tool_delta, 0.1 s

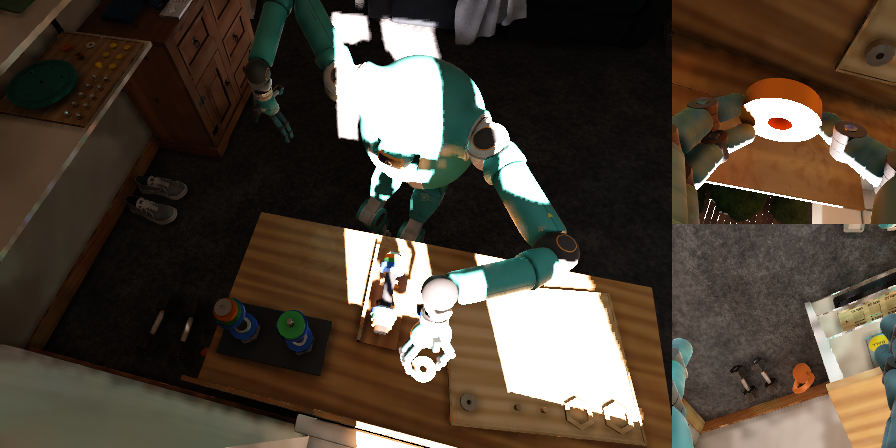R -262 991 922, -1 100 1, 82 1 -57, 126, tips 0 -75 146, 12 74 147, -12 74 147. L 171 959 133, -4 87 -49, 99 8 7, 44, tips 0 31 145, 12 -33 146, -12 -28 146. Base. Camera 1181, -4 88 48, 100 4 0

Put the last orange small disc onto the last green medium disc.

R500500500500500500500t500500500i500500500m500500500 L507449481506500510486t500476492i500523494m500516496 B500500500
